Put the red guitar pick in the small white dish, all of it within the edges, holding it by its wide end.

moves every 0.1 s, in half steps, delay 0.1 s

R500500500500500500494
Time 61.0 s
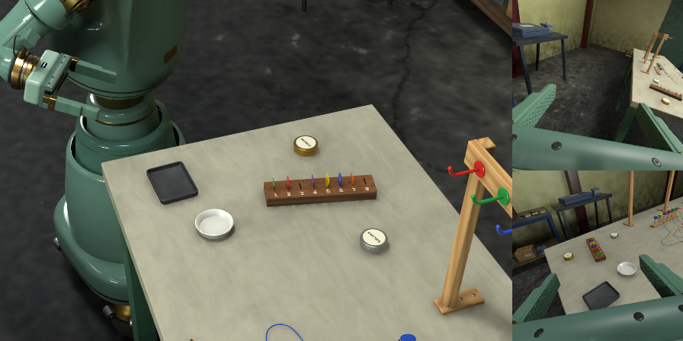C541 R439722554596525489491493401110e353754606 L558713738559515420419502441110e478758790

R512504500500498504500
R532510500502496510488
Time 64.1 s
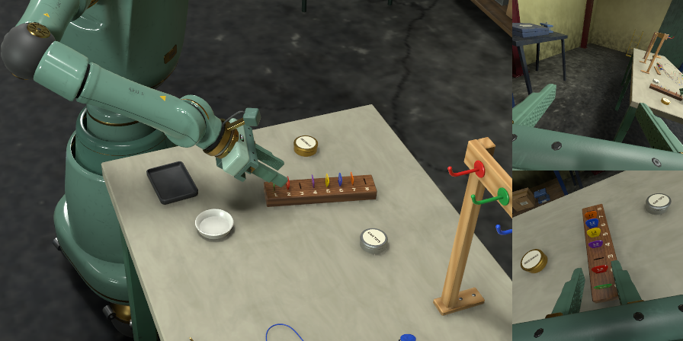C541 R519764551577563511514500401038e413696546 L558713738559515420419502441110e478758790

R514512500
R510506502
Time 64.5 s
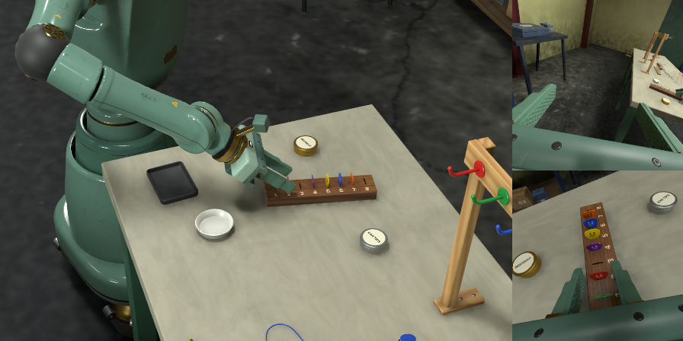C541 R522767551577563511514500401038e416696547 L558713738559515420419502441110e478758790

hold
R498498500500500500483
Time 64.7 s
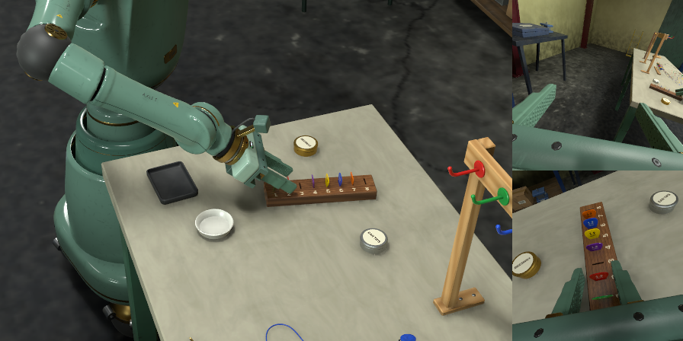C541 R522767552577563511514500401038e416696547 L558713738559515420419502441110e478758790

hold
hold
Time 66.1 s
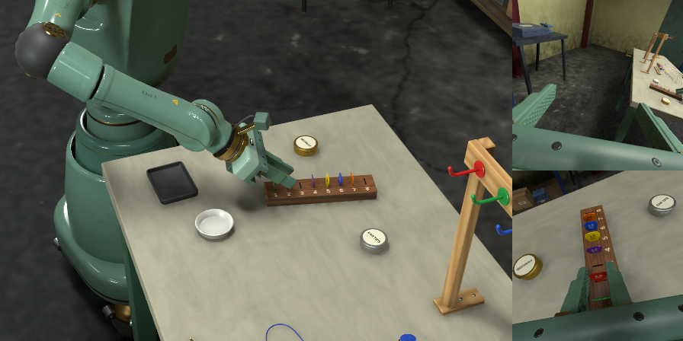C541 R522765551577563511514500401024e415695547 L558713738559515420419502441110e478758790

R486462494500502502500
R470468482502506504500
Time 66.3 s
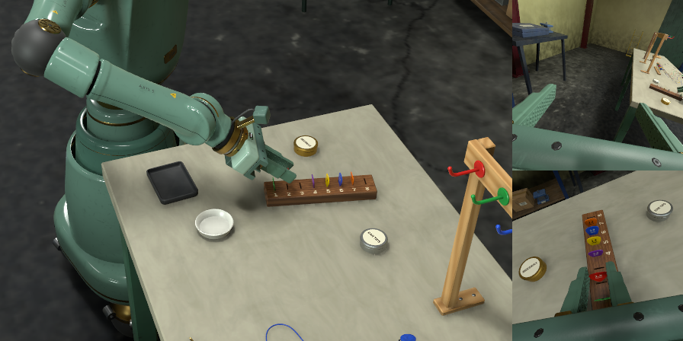C541 R521760551577563511514500401024e414693547 L558713738559515420419502441110e478758790

R450476471502514512500e450496503
R433488461502520518500e444494507
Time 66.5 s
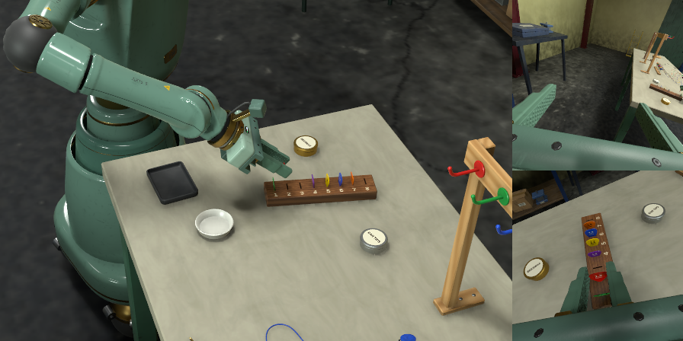C541 R518757549576564510512500401024e410692547 L558713738559515420419502441110e478758790

R423498453502524522500e442504507
R421506451502526524500
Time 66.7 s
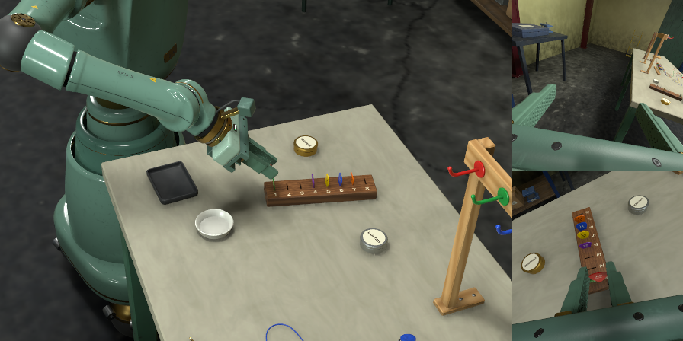C541 R511755545573568504505501400024e403692548 L558713738559515420419502441110e478758790

R417510451502528524500
R417516451500528524500
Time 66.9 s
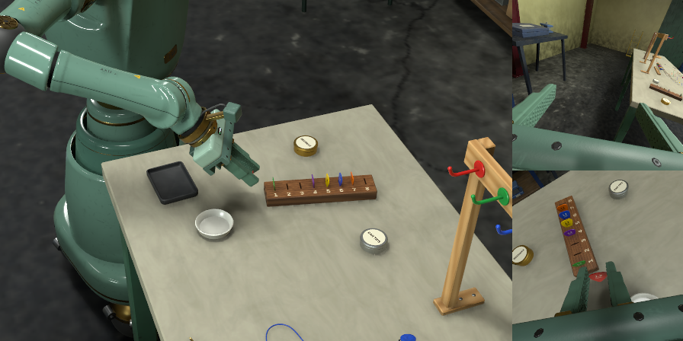C541 R503756539567574498495502400024e396694548 L558713738559515420419502441110e478758790

R429520459500524522500
R444522469502520518500
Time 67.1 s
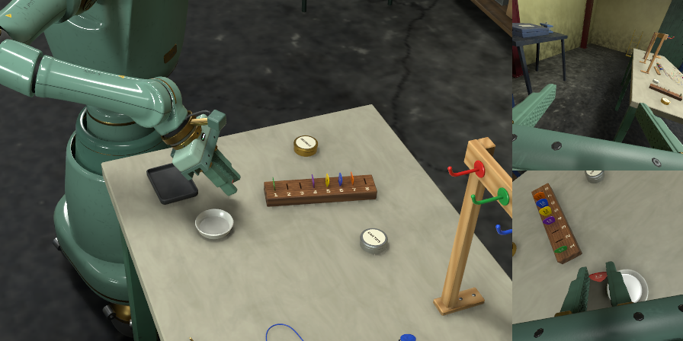C541 R493757534560580492484502401024e390700549 L558713738559515420419502441110e478758790

R460524479500512514500
R476522486500508508500
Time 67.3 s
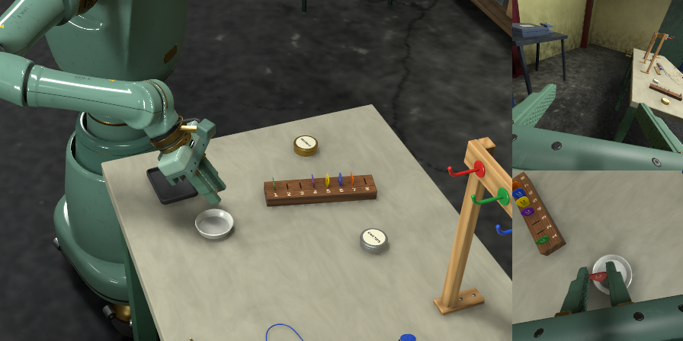C541 R486760529553584488476501403024e386709550 L558713738559515420419502441110e478758790

R488512492500504504500
hold
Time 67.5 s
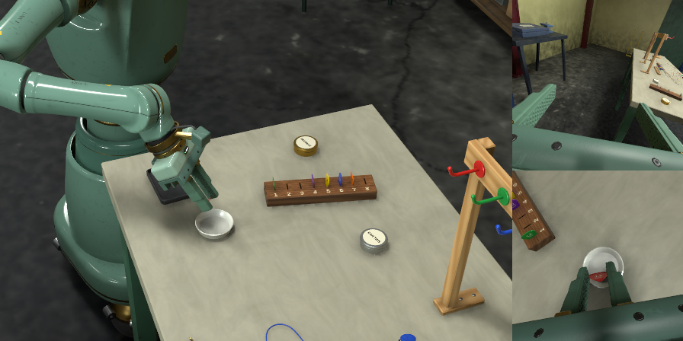C541 R485762528551585486474500403024e386710550 L558713738559515420419502441110e478758790

R498500500
hold
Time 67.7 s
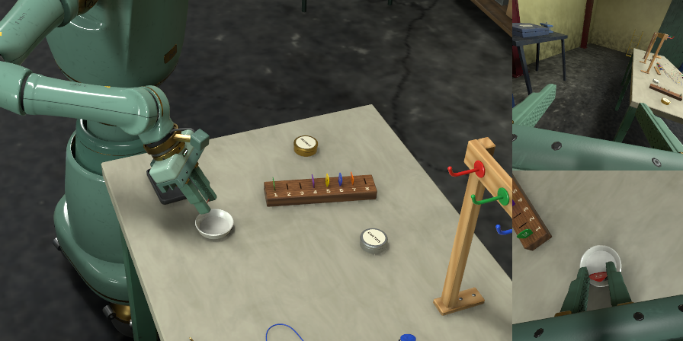C541 R484762528550585486473500404024e386710550 L558713738559515420419502441110e478758790

R502502500
R508510496
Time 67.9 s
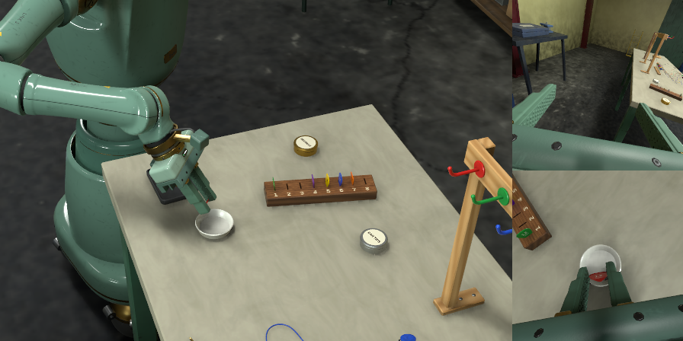C541 R484762528550585486473500404024e386711551 L558713738559515420419502441110e478758790

R514520492
R514524492
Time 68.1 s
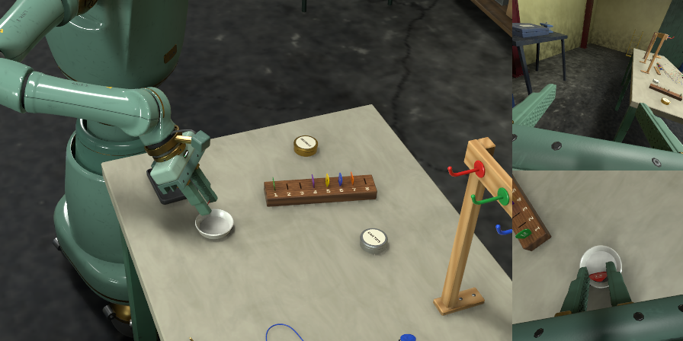C541 R485764527550585486473500404024e389701549 L558713738559515420419502441110e478758790

R510522496
R504516498
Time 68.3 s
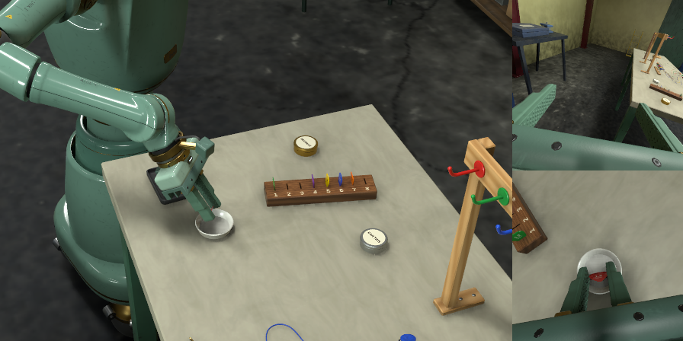C541 R487766527550586486473500404024e391698549 L558713738559515420419502441110e478758790

R502512500
R500506500498500500500
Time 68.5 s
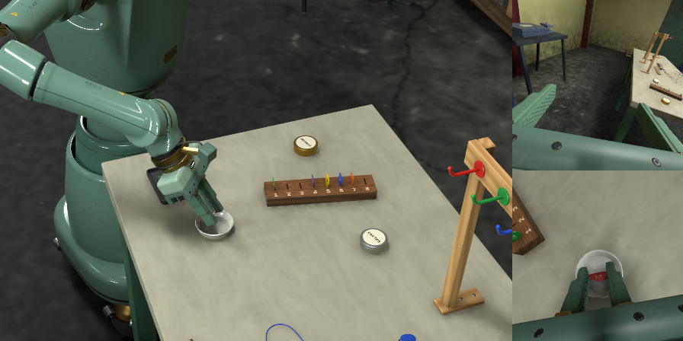C541 R487769526550585487474500404024e394696549 L558713738559515420419502441110e478758790

hold
hold
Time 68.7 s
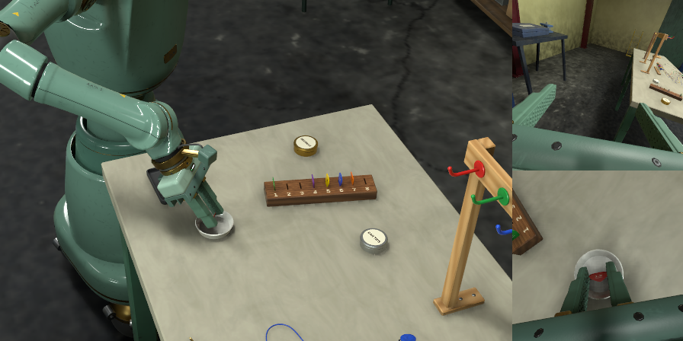C541 R487769526550585486474500404024e394696549 L558713738559515420419502441110e478758790

hold
R500498500500500500514
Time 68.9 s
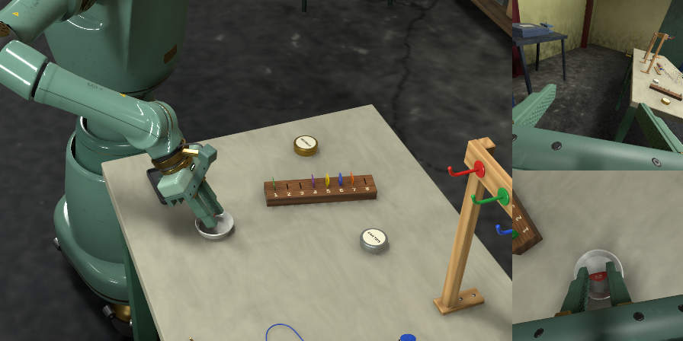C541 R487769526550585486474500404024e394696549 L558713738559515420419502441110e478758790

hold
hold
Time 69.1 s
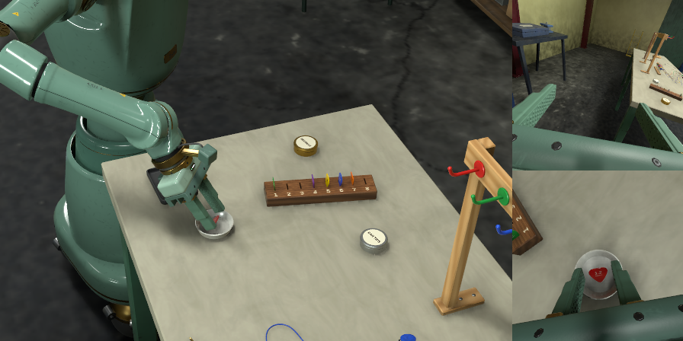C541 R487769526550585486474500404038e394696549 L558713738559515420419502441110e478758790

hold
R498496500
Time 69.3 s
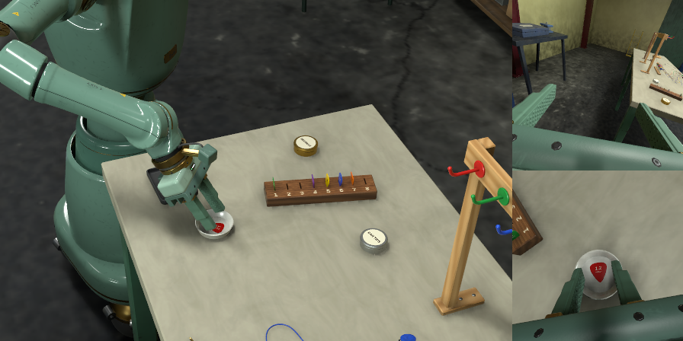C541 R487769526550585486474500404038e394696549 L558713738559515420419502441110e478758790

R496488502
R490476504
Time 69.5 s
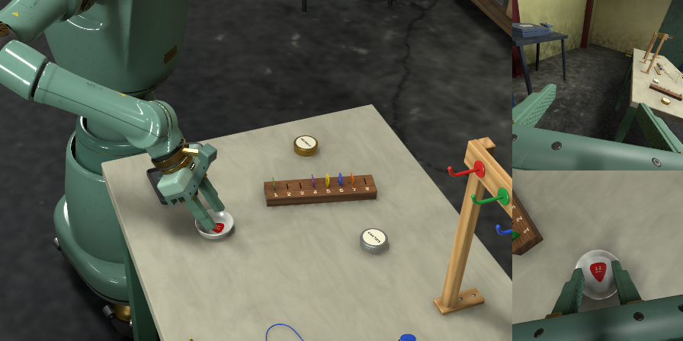C541 R487768526550585486473500404038e393697549 L558713738559515420419502441110e478758790

R484462506e460562509
R480448508502500500500e458616515
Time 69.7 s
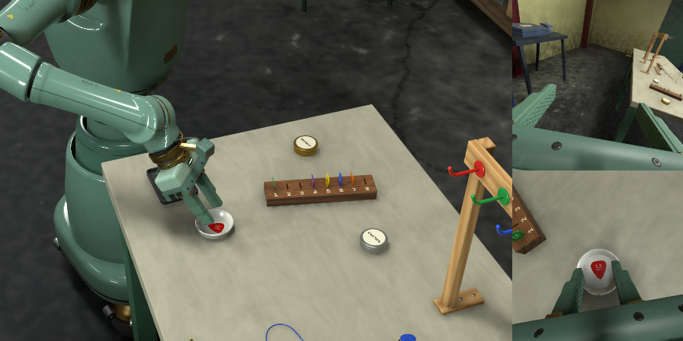C541 R486765527550585486474499404038e391698549 L558713738559515420419502441110e478758790

R474436510e468612518
R468434510
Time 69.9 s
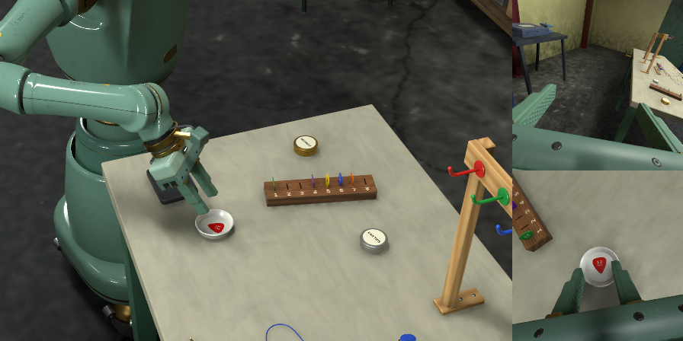C541 R484759527551585486473500404038e386711551 L558713738559515420419502441110e478758790

R466436510
R472442508
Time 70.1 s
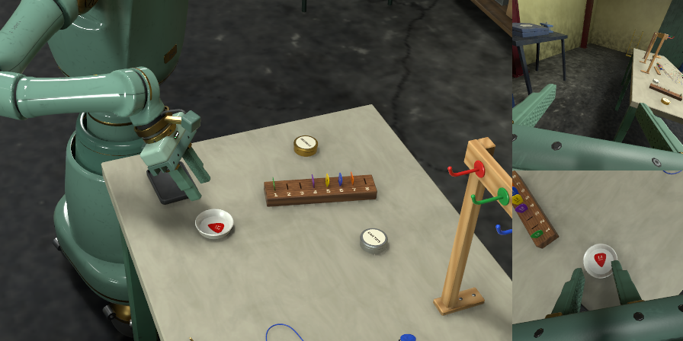C541 R479750529551585486473500404038e383720553 L558713738559515420419502441110e478758790

R478456506
R486474504
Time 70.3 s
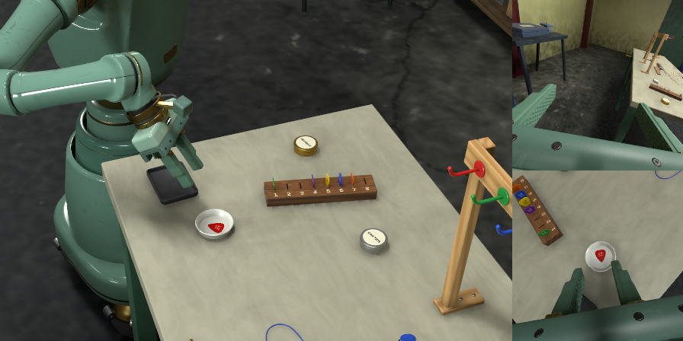C541 R477745529551585486473500404038e382720553 L558713738559515420419502441110e478758790

R492488502
hold
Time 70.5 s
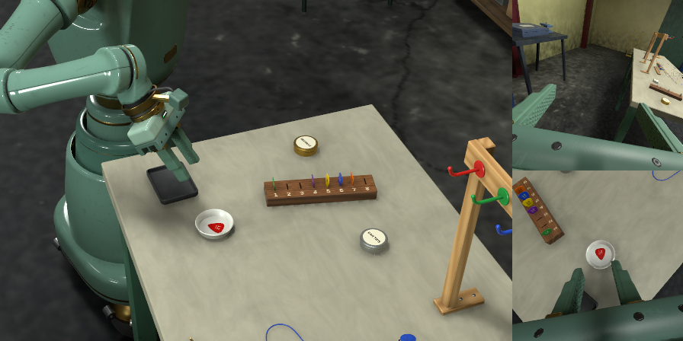C541 R476743530550585486473500404038e382721554 L558713738559515420419502441110e478758790

R500500500
hold
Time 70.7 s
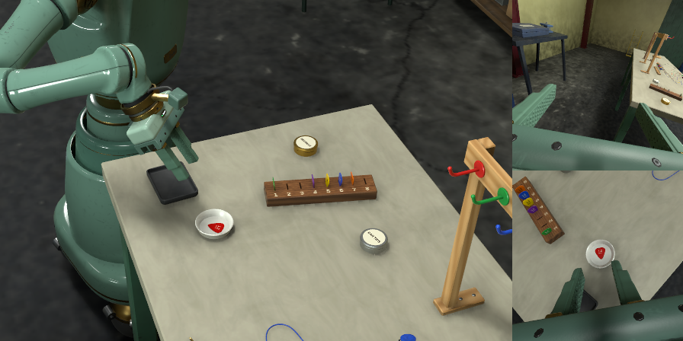C541 R476743530550585486473500404038e382721553 L558713738559515420419502441110e478758790

hold
hold
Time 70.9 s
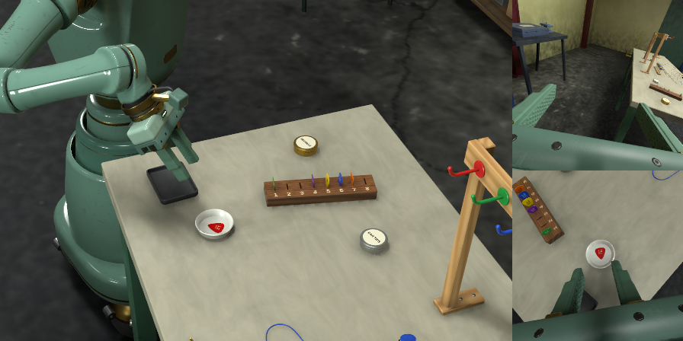C541 R476743530550585486473500404038e382720553 L558713738559515420419502441110e478758790

hold
hold
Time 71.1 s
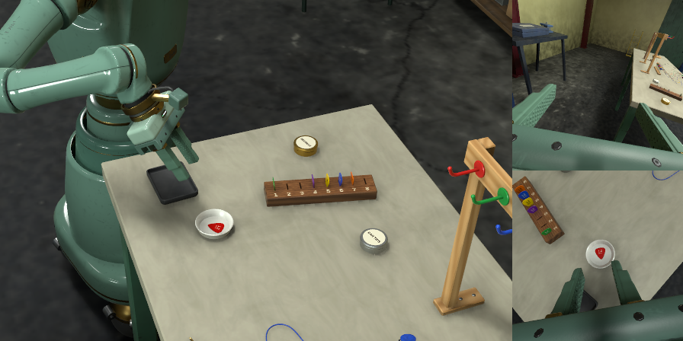C541 R476743530550585486473500404038e382720553 L558713738559515420419502441110e478758790

hold
hold
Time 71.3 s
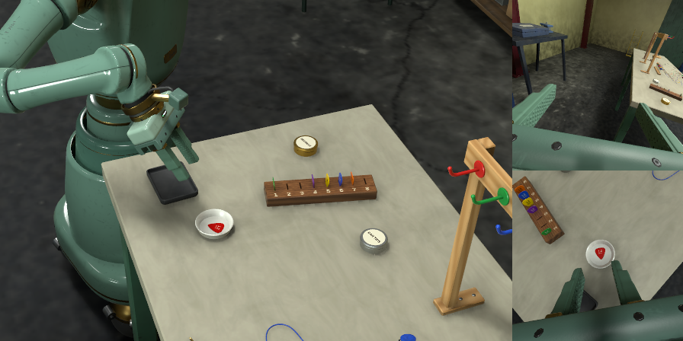C541 R476743530550585486473500404038e382720553 L558713738559515420419502441110e478758790

hold
hold
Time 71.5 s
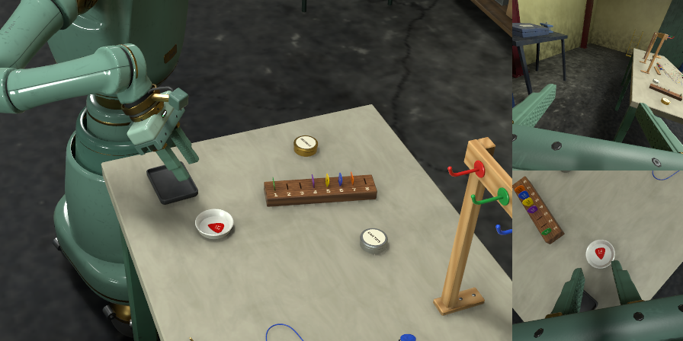C541 R476743530550585486473500404038e382720553 L558713738559515420419502441110e478758790

done
